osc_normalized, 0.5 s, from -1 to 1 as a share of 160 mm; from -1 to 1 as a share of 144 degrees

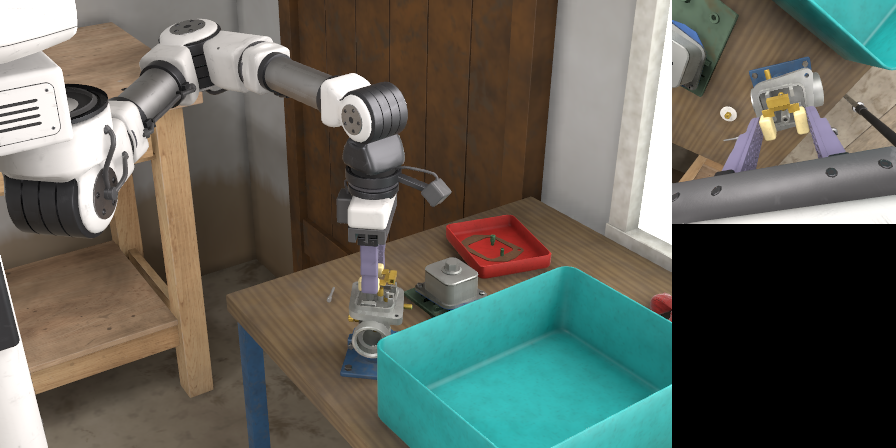R 591 -118 133, -1 0 -100, -67 -75 0, 50. Base. Camera 25 -997 758, 44 76 -47, 86 -52 -3

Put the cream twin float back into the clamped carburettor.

[-0.004, -0.005, -0.051, 0.000, 0.000, 0.000, 0.13, 0.000, 0.000, 0.000]
